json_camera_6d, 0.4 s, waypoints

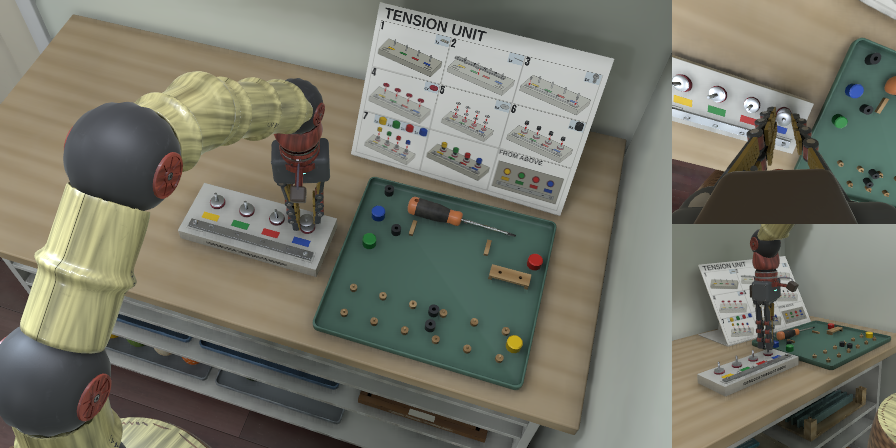R -53 -18 1324, 2 56 83, 100 -4 0, 24. Camera 1153, -3 -56 -83
{"arm": {"position": [-0.053, -0.018, 1.324], "rotation": [-0.029, -0.827, 0.562, 0.999, -0.037, -0.003], "gripper": 0.024}}

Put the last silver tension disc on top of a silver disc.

{"arm": {"position": [-0.052, -0.017, 1.327], "rotation": [-0.029, -0.827, 0.562, 0.999, -0.036, -0.001], "gripper": 0.023}}
